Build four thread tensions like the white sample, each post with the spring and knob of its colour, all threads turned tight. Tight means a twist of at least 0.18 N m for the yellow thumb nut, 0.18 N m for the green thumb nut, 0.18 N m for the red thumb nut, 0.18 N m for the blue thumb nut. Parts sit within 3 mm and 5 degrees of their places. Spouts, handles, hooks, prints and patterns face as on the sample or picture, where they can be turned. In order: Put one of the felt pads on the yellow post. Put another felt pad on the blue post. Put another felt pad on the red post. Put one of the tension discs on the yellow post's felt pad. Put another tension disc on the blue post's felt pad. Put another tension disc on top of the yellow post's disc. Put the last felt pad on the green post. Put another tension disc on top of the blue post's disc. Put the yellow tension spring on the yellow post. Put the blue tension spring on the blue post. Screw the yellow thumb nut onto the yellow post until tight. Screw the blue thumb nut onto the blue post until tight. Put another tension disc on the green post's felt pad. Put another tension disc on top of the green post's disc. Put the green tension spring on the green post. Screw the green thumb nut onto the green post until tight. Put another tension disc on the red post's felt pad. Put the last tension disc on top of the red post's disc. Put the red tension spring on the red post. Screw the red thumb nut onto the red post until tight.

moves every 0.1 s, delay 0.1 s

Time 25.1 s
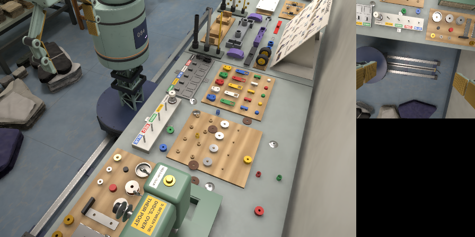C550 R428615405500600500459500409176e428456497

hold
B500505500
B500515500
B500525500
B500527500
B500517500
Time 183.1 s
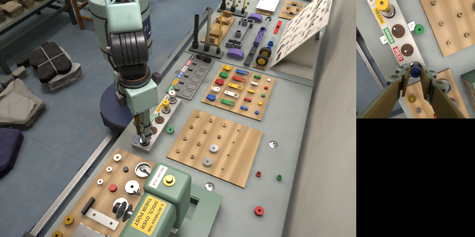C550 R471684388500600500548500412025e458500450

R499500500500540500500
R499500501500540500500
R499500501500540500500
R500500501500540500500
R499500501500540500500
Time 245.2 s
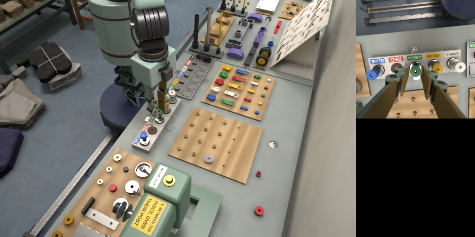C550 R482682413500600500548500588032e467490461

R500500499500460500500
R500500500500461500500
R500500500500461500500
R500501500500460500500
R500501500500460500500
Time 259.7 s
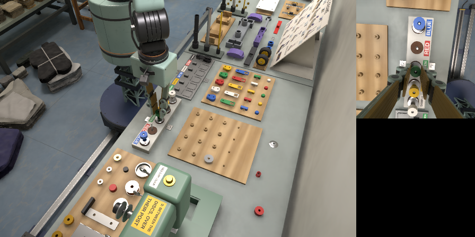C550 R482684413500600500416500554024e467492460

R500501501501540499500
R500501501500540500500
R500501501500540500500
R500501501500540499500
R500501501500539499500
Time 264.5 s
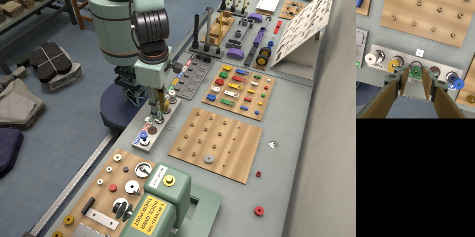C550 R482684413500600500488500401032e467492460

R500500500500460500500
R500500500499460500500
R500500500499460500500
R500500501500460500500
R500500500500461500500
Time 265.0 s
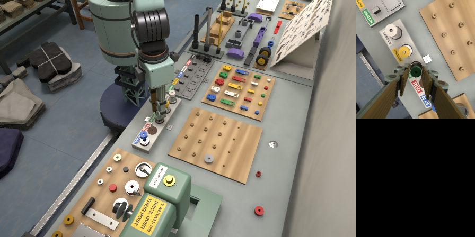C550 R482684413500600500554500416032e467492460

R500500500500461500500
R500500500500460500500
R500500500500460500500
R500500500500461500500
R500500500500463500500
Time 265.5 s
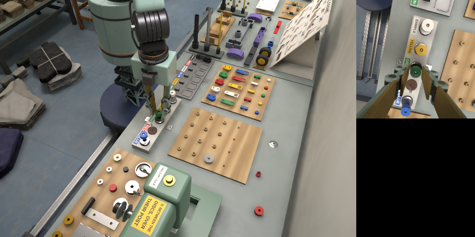C550 R482684413500600500597500475032e467492460

R500500500500477500500
R500500500
hold
R500500500500500500500
R500500500
hold
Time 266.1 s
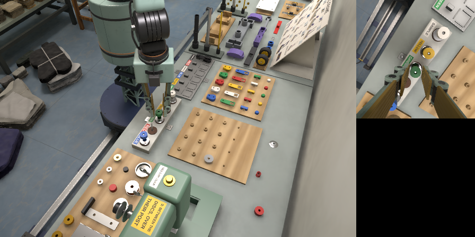C550 R482684413500600500600500504032e467492460

R500500500500503500488
R500500500500517500500
R500500500500532500500
R500500500500539500500
R500500500500541500500
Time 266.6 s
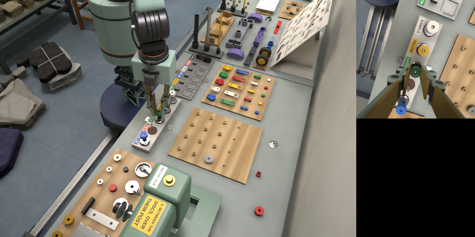C550 R482684413500600500593500464024e467492460

R500500500500540500500
R499500500500540500500
R499500500500540500500
R499500500500540500500
R499500501500540500500
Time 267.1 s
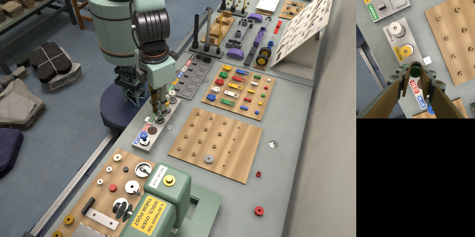C550 R483684413500600500550500413024e467492460

R499500501500540500500
R499500501500540500500
R499500501500540500500
R499500501501540500500
R499500501501540500500
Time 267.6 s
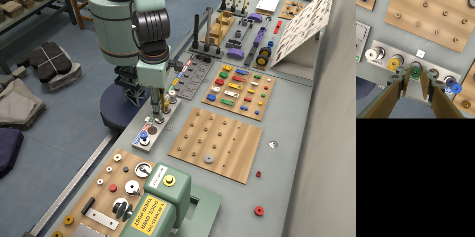C550 R483684413500600500476500403024e467492460

R499501502500540500500
R499501502500539500500
R499501502501540500500
R499501502501540500500
R499501502501540500500
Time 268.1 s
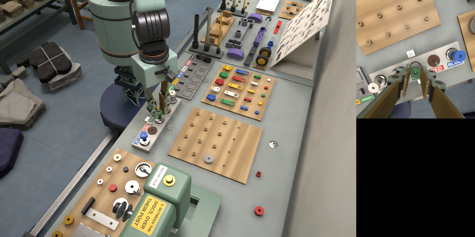C550 R482684413500600499412500453024e467492460

R499501502501540500500
R499501502501540500500
R500501502501539500500
R500501502501540500500
R500501502501540499500
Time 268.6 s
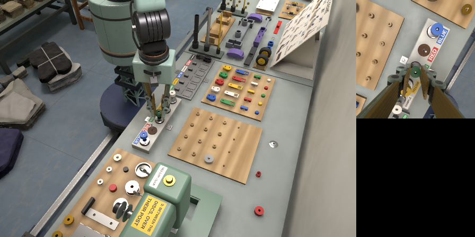C550 R482684413500600499402500519024e467492460

R500501502500540499500
R500501502500540500500
R501501502501540500500
R501501502501540499500
R501501502501540499500
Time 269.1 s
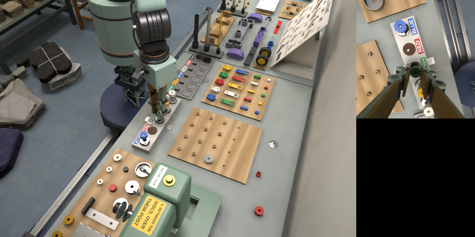C550 R482684413500600500442500581024e468492460

R501501502500540500500
R501501501500539500500
R501501501500539499500
R501501501500540499500
R501501501500540499500
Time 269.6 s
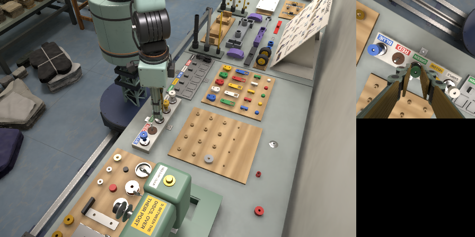C550 R482684413499600500521501598024e468492460

R501501501500540499500
R501501501500540499500
R501501501501540500500
R501501501500533500500
R501501501500517499500
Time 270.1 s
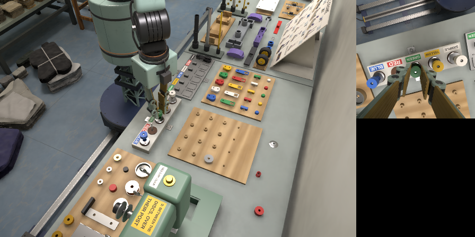C550 R482684413499600500581501559024e468492460

R500501500500505499500
hold
hold
R501501500500482500510
R501501501500465500508
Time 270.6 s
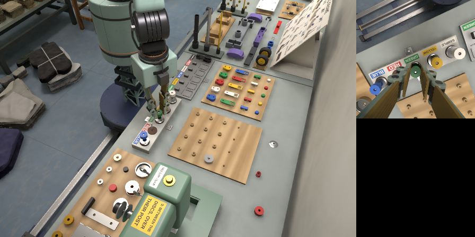C550 R482684413500600500577500563024e467492460

R501501500500459500500
R501501500500458500500
R501501501500458500500
R501501501500458500500
R500500500500458500500
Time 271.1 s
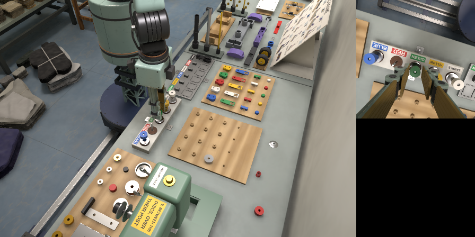C550 R482684413500600500511500599032e467492460

R499499499500459500500
R500500500500459500500
R500500500500459500500
R500500500500460500500
R500500500500460500500
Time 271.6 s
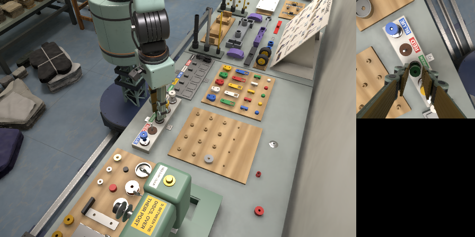C550 R482684413500600500438500578032e467492460

R500500500500459500500
R500500500500459500500
R500500500500460500500
R500500500500460500500
R500500500500459500500
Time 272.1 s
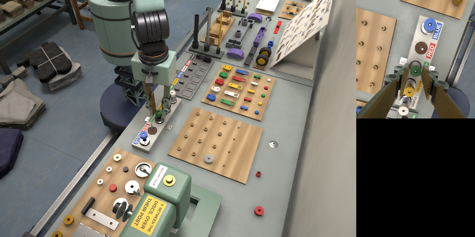C550 R482684413500600500401500513032e467492460

R500500500500459500500
R500500500500459500500
R500500500500460500500
R500500500499460500500
R500500500499459500500
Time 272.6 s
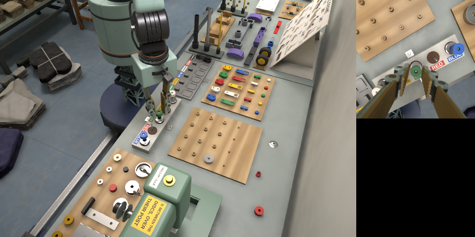C550 R482684413500600500416500446032e467492460

R500500500500459500500
R500500500500460500500
R500500500500459500500
R500500500500459500500
R500500500500460500500
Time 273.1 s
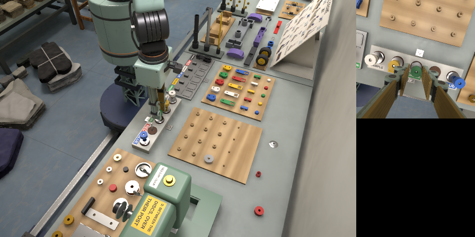C550 R482684413500600500486500401032e467492460

R500500500500459500500
R500500500500459500500
R500500500500460500500
R500500500499460500500
R500500500499459500500
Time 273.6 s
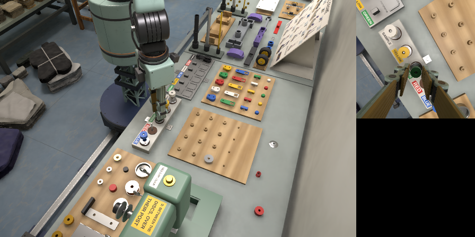C550 R482684413500600500552500415032e467492460

R500500500500470500500
R500500500500487500500
hold
hold
R500500500500503500486
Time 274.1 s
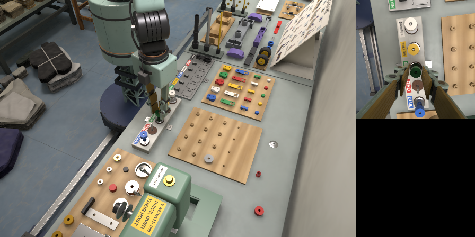C550 R482684413500600500579500438032e467492460

R500500500500517500500
R500500500500533500500
R500500500500540500500
R499500501501541500500
R499500501501541500500
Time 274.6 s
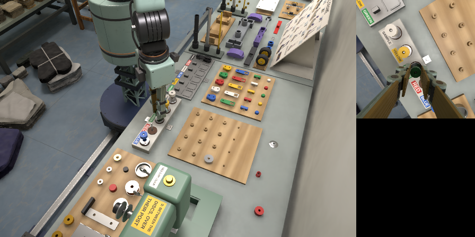C550 R482684413500600500541499409026e467492460

R499500501500541500500
R499500501500541500500
R499500501500540500500
R499500501501531500500
R499500501501520500500
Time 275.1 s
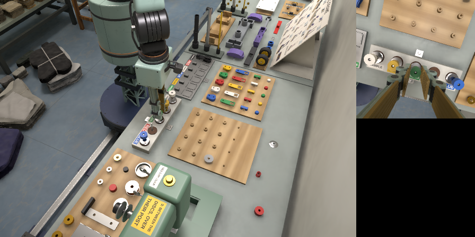C550 R482684413500600499467500405026e467492460

R499500502500514500500
R499500502501513500500
R499500502501513500500
R499500502501513501500
R499500502501513501500
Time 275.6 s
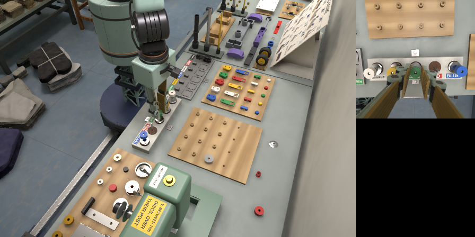C550 R482684413501600499443500418026e467492460

R499500502501514500500
R499500502500522500500
R499500502500532500500
R499500502501539500500
R499500502501541500500
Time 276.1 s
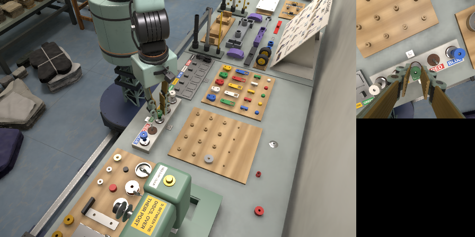C550 R482684413500600499413500451026e467492460

R500500502501541500500
R500500502501541500500
R500500502501541500500
R500500502501540499500
R500500502501533499500
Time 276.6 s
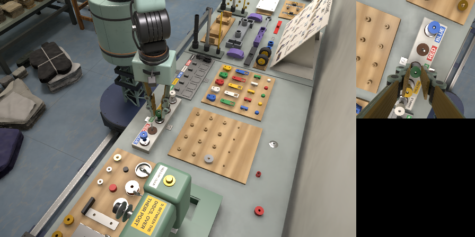C550 R482684413500600499403500526026e468492460

R500500502501522500500
R500500502501516500500
R500500502501514499500
R500500502501513500500
R500500502500513500500
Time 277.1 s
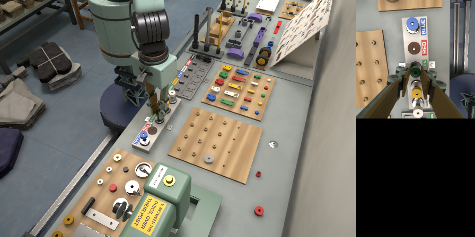C550 R482684413500600500422500562026e467492460

R501500502500513500500
R501500502501513499500
R501500502501519499500
R500500502500530500500
R501500502500537500500
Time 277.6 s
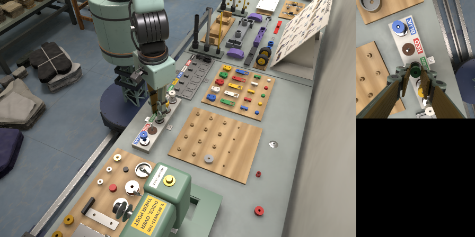C550 R482684413499600499450500587026e468492460

R501500502501532499500
R501500502501521498500
R500500501500515500500
R500500501500514501500
R499500501500514500500
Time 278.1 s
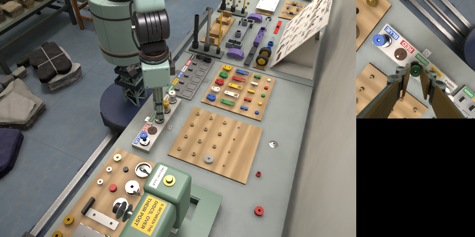C550 R482684413500600500486500599025e467492460

R499500501500514500500
R499500501500513500500
R500500501501513500500
R500500501501520500500
R500500500499495500500
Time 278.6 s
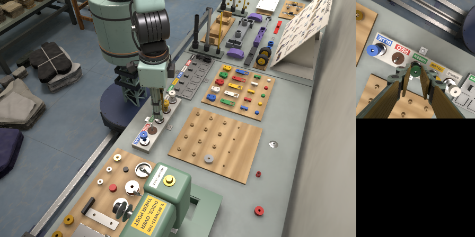C550 R482684413500600500512500599025e467492460

R499500500499486500500
hold
hold
hold
R500500500501507500500
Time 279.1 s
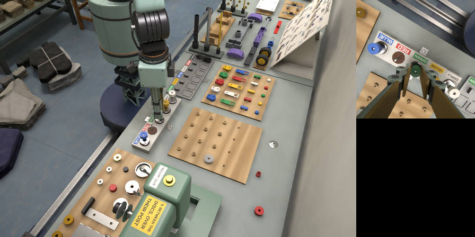C550 R482684413500600499504501600024e467492460

R500500500502513501500
R499500500501511501500
hold
hold
R500500500500501500511
